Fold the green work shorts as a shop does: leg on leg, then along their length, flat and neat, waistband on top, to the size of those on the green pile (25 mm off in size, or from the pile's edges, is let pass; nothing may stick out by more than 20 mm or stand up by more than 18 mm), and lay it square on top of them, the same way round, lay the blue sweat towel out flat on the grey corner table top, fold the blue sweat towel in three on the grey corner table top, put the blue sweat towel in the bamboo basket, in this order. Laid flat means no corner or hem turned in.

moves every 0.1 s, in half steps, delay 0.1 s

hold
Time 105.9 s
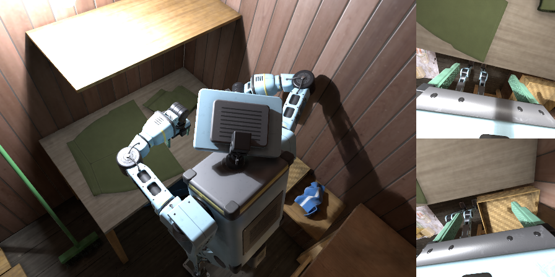C554 R568806501500600501573500569110e635717485 L496800456500600501572500569110e451753393

R500498500 L500498500
hold
R500498500e508512497 L500498500e494508504
R500498500e512522497 L500498500e491514509
Re514528497 Le491520511
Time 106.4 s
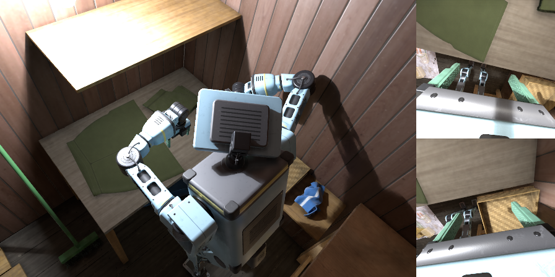C554 R568806501500600501573500569110e636718485 L496800456500600501572500569110e451753393

Re514528495 Le493514509
Re514532495 Le493520511
Re514536493 Le493524513
Re514540493 Le493524513
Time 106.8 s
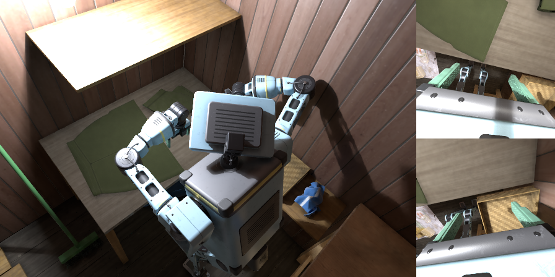C554 R568806501500600501573500568110e639724485 L496800456500600501572500569110e449758395

Re512542493 Le495526512
Re510540493 Le497524512
Re508536493 Le499524510
R500500500e506532494 Le499522510
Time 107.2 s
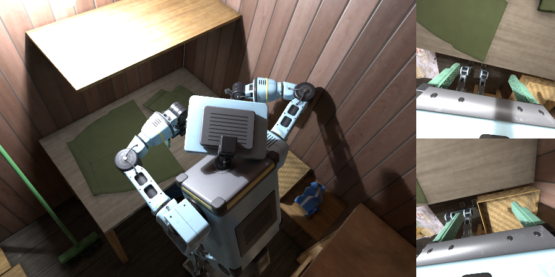C554 R568806501500600501573500568110e641734483 L496800456500600501572500569110e448763398

Re504532494 Le501520508
Re504532494 L500502500e501522508
R500500500e502530494 Le501520508
Re502530494 Le503518508
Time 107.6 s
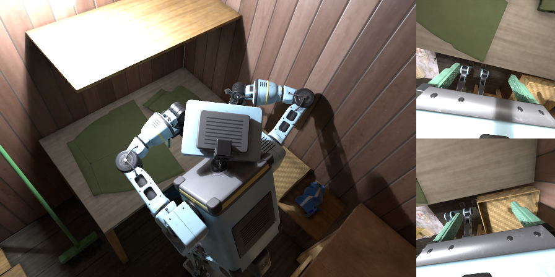C554 R568806501500600501573500568110e642741482 L496800456500600501572500569110e448768400

R500502500e500530494 Le503520508
Re500524494 Le502518506
Re500518496 L498502500e502512504
Re500514498 Le502508502
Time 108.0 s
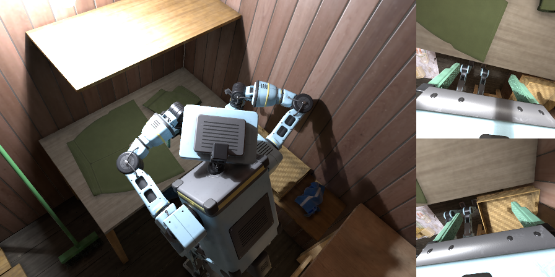C554 R568806501499600501573500568110e642747480 L496800456500600501572500569110e448772401

R500502500
hold
Re498502500 Le502504502
hold
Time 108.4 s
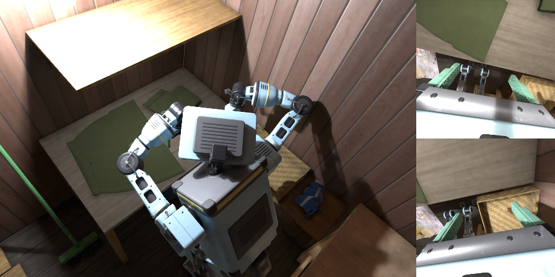C554 R568806501499600501573500568110e642749480 L495800456500600501572500569110e448773401

hold
hold
hold
B501500500
B508502500
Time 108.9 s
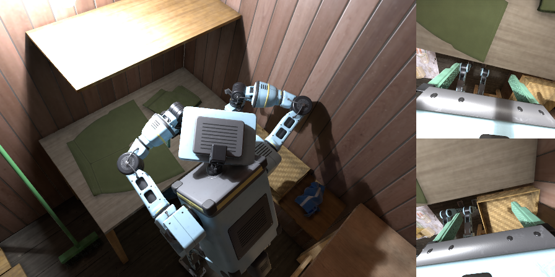C554 R568806501500600501573500568110e642749480 L495800456500600501572500569110e448774402

B519504500
B530506500
B540508500
B549510500
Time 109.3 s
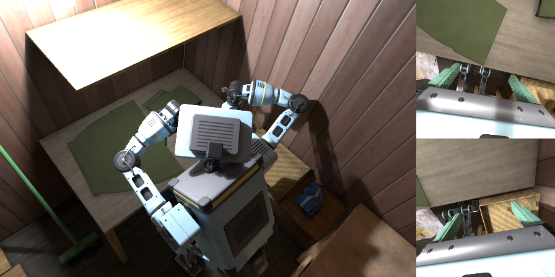C554 R562806505499600501573500568110e636749484 L490800460500600501572500569110e442774406

R498502502 B556512500
L498502502 B560513501
B562513501
B562512500
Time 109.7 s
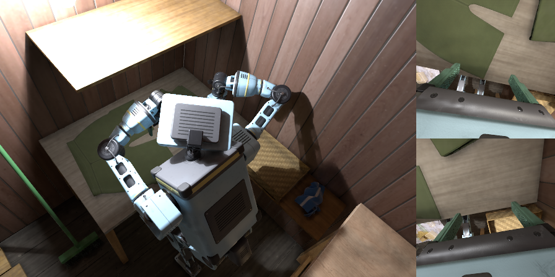C554 R541806519500600501573500568110e616750498 L469800474500600501572500569110e422774420

B560512500
B555511500
B548510500
B540508500
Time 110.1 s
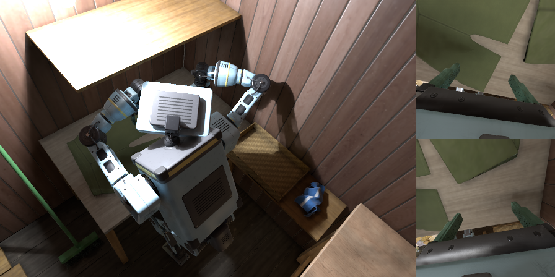C554 R519806535500600501573500568110e594750514 L447801490500600500572500569110e400774436

B530506500
B519504500
B508502500
hold
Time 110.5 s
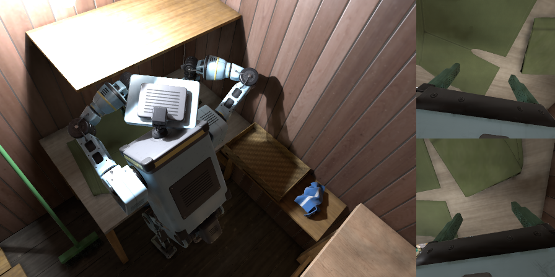C554 R507807543500600500573500568110e582750522 L435801499500600500572500569110e388774444

hold
hold
hold
hold
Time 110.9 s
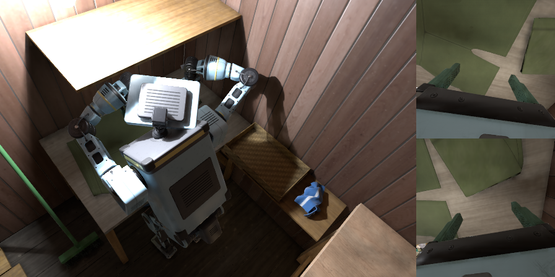C554 R507806543500600501573500568110e582750522 L435800498500600501572500569110e388774444

hold
hold
hold
R498500498498502502500
R496502496496504506500
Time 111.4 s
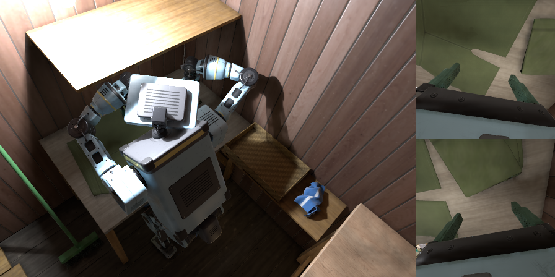C554 R507806543500600500573500568110e582750522 L435800498500600501572500569110e388774444

R491502493493508511500e508510499
R485504489489514513500e508506497
R481502485485516517500e512512497
R477502484481520521500e516520499
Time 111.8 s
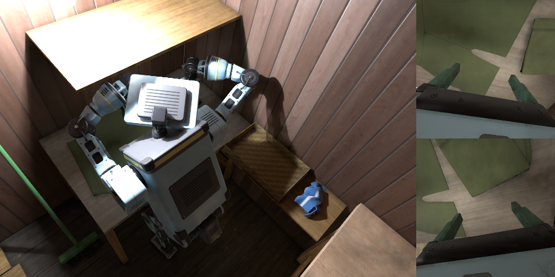C554 R504807541491599494578511562110e583751522 L435800498500600501572500569110e388774444

R471498482478524526500e518526499
R464494479474526528500e520530501
R460488479470530530500e520534501
R454482479464534533500e520536501
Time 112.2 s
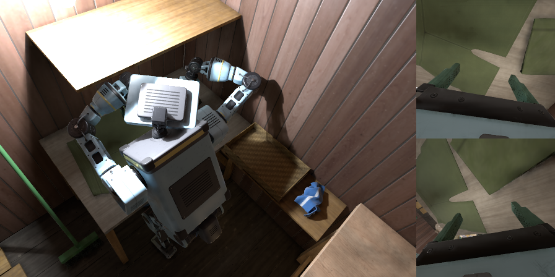C554 R497806537469593481583537542110e587757522 L435800498500600501572500569110e388774444

R449474482458536535500e520542503
R445466486453536538500e517548507
R443458490447538538500
R444448496440540536500
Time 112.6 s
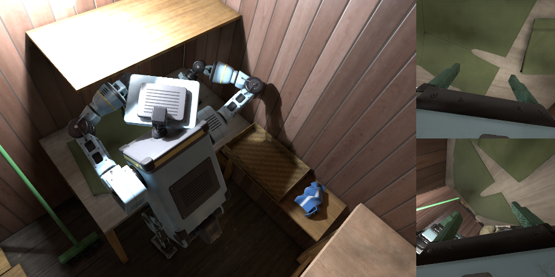C554 R486800533438571466575566502110e591765523 L435800498500600501572500569110e388774444

R442440502436538535500e507554512
R443434510430536533500e497558518
R445432520422534532500e491558521
R448432530416532528500e486554523
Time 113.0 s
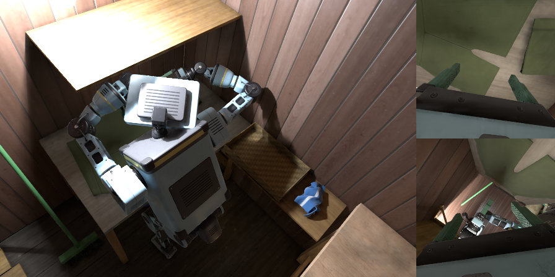C554 R473786534413531461549569447110e592777526 L435800498500600501572500569110e388774444

R449436538412530524500e480550528
R449446546409524521500e472550528
R447456550405520515500e466546533
R442470552400516509500e460538533
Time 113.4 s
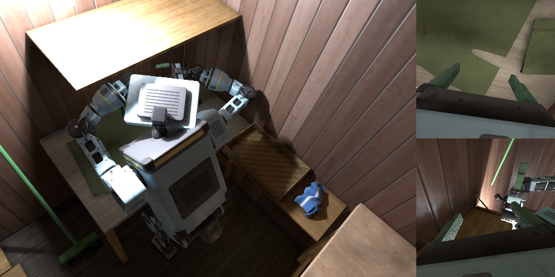C554 R462774543404492473524522405110e587789531 L435800498500600501572500569110e388774444

R435484547400512503500e450528536
R429502541402508497500e446522536
R424518534403506491500e444516534
R421534522405504485500
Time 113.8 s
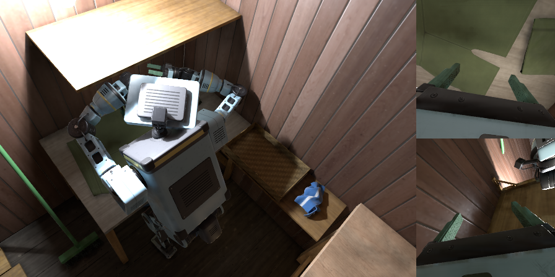C554 R447772553403478495516449415110e577796539 L435801498500600500572500569110e388774444

R418550508408504477500
R420564498412506470500e436486531
R435570495417512466500e442486524
R456572497425516461500e453482517
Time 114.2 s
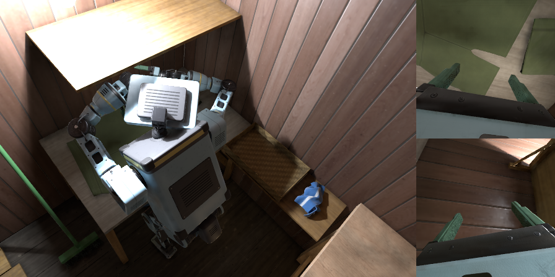C554 R430784555400498509499405468110e563795546 L435801498500600500572500569110e388774444

R476566498433520463500e463478513
R490570495439524462500e467482510
R499568488443526462500e469482508
R507564481449526460500e471478508
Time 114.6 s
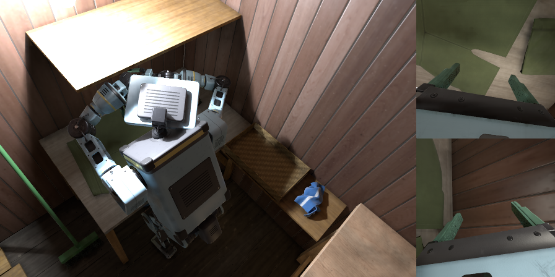C554 R425799554407532518472406521110e553792549 L435800498500600500572500569110e388774444

R516562477455524459500e470478506
R524560474459526459500e468476504
R530552472463526461500e472478504
R536548471469524462500e476482504
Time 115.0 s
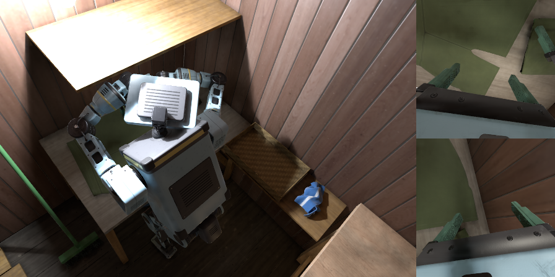C554 R429812548425564518455431557110e547787551 L435800498500600501572500569110e388774444

R542542471473524462500e474482502
R544532473477524462500e476478502
R544526473481522465500e476480502
R544524477486520467500e480482499 Le500502500
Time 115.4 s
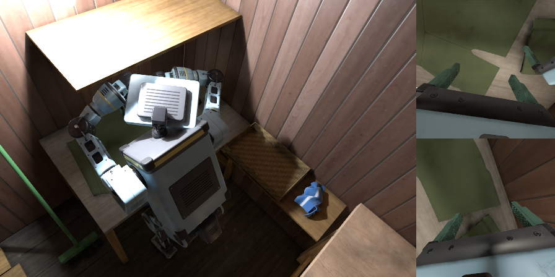C554 R439821542450585515452458577110e542783551 L435800498500600501572500569110e388774444

R543516479490518469500
R541510481492516473500
R537506483492514476500
R533506486494512478500
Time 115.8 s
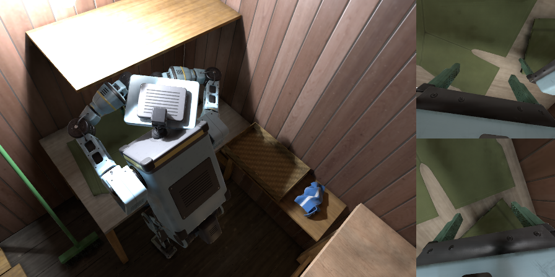C554 R448824537471595513456475586110e538779551 L435800498500600501572500569110e388774444

R529504490497510480500
R524502492499508484500
R518500493499506488500
R512500495499504492500
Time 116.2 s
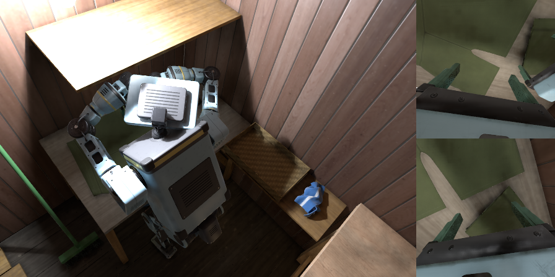C554 R454824535485598513460482590110e536778551 L435800498500600501572500569110e388774444

R506500498500502496500
hold
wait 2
R498502502 L494504498500504500500
R494504506498500500496e496494500 L486508497500508500496e489494487
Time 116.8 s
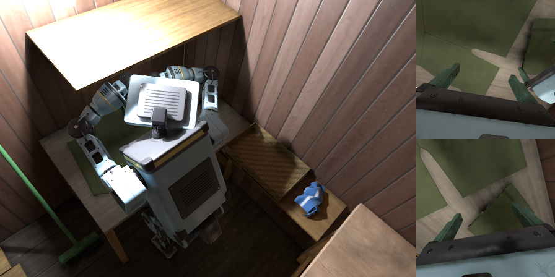C554 R455824534488598513461483591110e535777551 L435800498500600501572500569110e388774444

R489506511498500498500 L471514494500514500500e478488477
R483508513500498498495 L459518491500522500496e472488470
R479514516498496498500 L451526489500528500500e467486462
R475514520498496498496 L445526488500530500495e467482458
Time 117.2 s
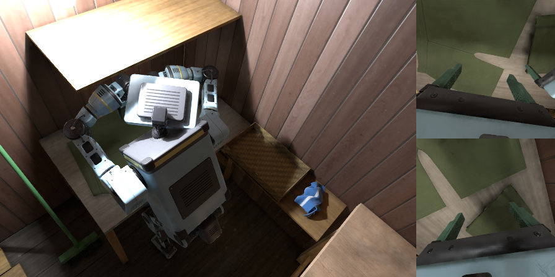C554 R453826537489599512460485590101e533777551 L429804497500600500579500561102e383773439

R475512520498496498500 L443528486500530500500e469480456
R475514520498496498496 L443530486500532498496e469490456
R477514520498496498500 L443528488500532498500e471510466
R477514520498498498496 L443528488500532500496
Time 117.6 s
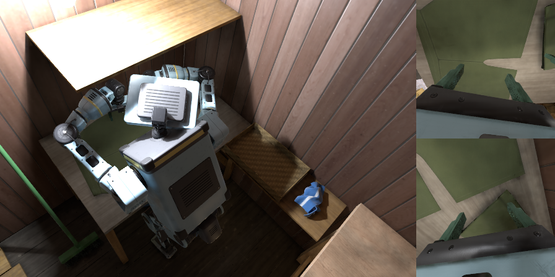C554 R448829541490599509457487589093e528778551 L417810494500600501592499540093e376769430

R475512520500498498500 L443528488500532500500
R475512520500496498495 L441528488500532500495
R475514518498496498500 L441530488500530500500
R475514520498496498496 L443530488500530500496
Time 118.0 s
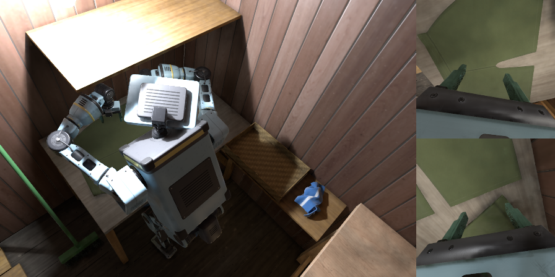C554 R442832545492599508455489588084e523780551 L404816492501600500599499516084e370775423

R475514520498496498500 L443528488500532502500
R477514520498496498496 L443528488500532502496
R477514520498496498500 L443530488500532500500
R475512520500498498495 L443528488500532500495e486514471
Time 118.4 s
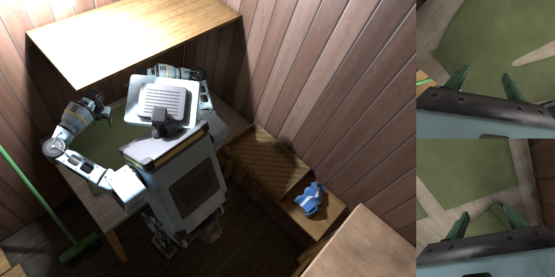C554 R437835550494600506452492587076e518782550 L391823489500600500600500492076e366780417

R475512520500498498500 L443528486500532500500e488510475
R475514520498496498496 L443528486500532500496
R475514520498496498500 L443530488500532500500
R475514520498496498496 L441530488500532500496
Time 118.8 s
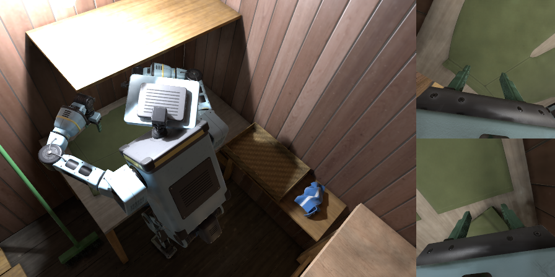C554 R432838554495600504450494586067e511784549 L378829486500600500595500468067e363784411

R475514520498496498500 L443528488500532500500
R475514520498496498496 L443528488502532502496
R477514520500498498500e465498488 L443530488502532502500
R477514520500498498495e467502488 L443528488500532500495
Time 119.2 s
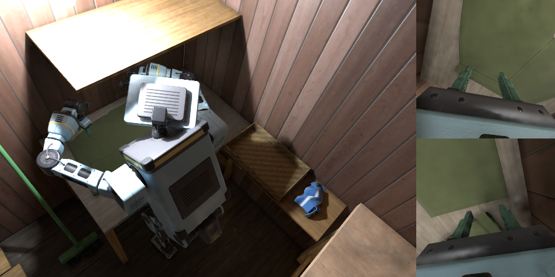C554 R426841559497600502447497585059e504786547 L365836483500600500584500445059e361788406

R475512520498496498500e465508486 L443528488500532500500e497510490
R475514520498496498497 L443530488500530500497e497508490
R477510520500496498500 L447524490500528500500
R483512515 L457524489500524500500
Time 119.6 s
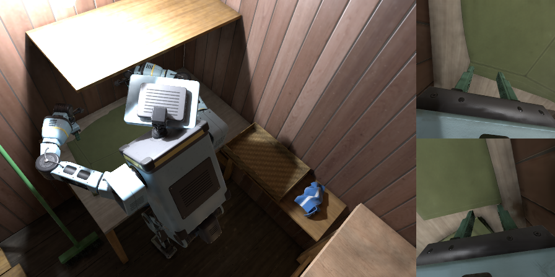C554 R421844563499600500445499583051e496787544 L352842481500600500568500427051e361790404

R487506511500498500500 L470514494500518502500
R492504507 L482508497500510502500
R498502502500500500500 L492504499
L498502498500502500500
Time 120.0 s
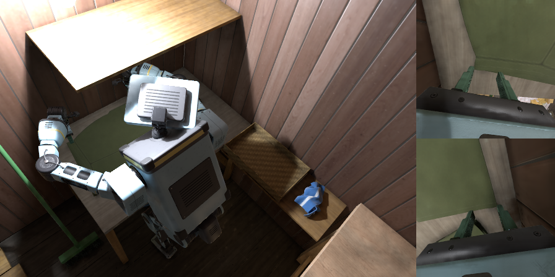C554 R418846565500600500443500582051e491788541 L345846479500600500557500418051e360792403

R500500500 L500500500
hold
R500502502500500500493 L500500500500500500493
R500508502 L500506502
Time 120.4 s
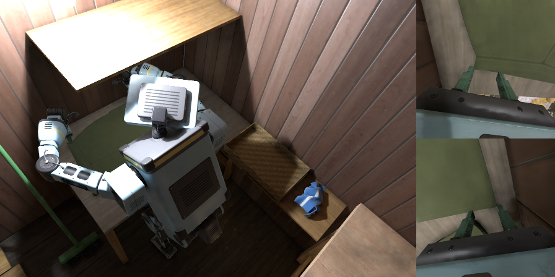C554 R418846566500600500443500582051e491788541 L345846479500600500557500418051e360792403

R498516502 L498516504
R498530506498500498500 L494532506498500498500
R499544508496500496500 L493544509
R498550506 L495550508498500498500
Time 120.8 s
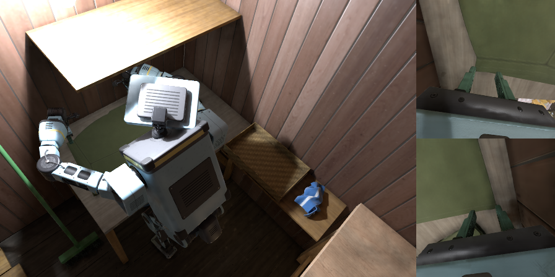C554 R418850566501600499443501582044e490790540 L344849480501600499557499418044e361794405

R498548504498500498500 L496548504496498498500
R500538502 L498538502
R500526500 L498526500500500500500
R500516500 L500516500
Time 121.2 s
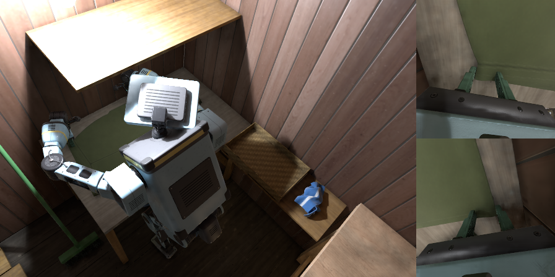C554 R418860567503600497443504582044e487796538 L343860481502600497557496418044e362798408

R500510500 L500508500
hold
hold
R502504498500500500491 L502504498500500500491
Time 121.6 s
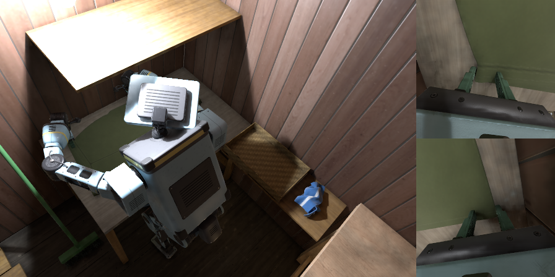C554 R418862567502600497443504582044e487797538 L343861481502600497557496418044e362800408

R504504496500500500490 L504504494500500500490e497496490
R504504494498500500490 L504504494500500500490e497494490
R504504494498500500490 L504504494500500500490
R504504494 L504506494
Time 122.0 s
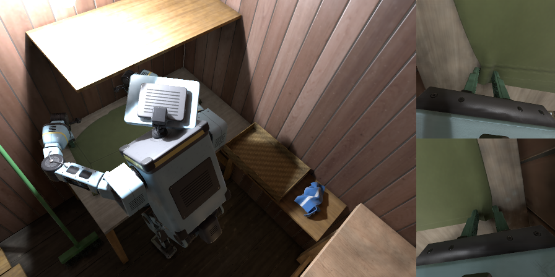C554 R419862567502600497443504582031e488797539 L344861480502600497557496418029e362799407

R504504496500500500490 L504506494500500500490
R506504496500500500490 L504504494500500500490
R506504496500500498494 L502506494500500500494
R506504494 L503506492
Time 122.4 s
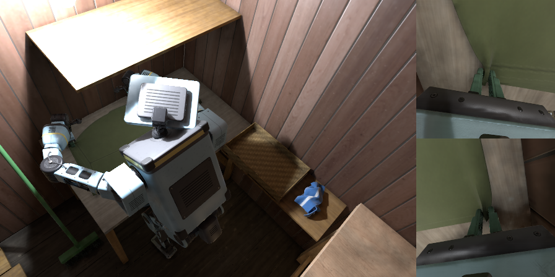C554 R419862565501600497443503582014e490797540 L345861479502600497557497418014e362799406

R506504494500500500495e509494507 L503506492500500500495
R506504494 L503506492500500500495
R506504496 L503508492
L504506494
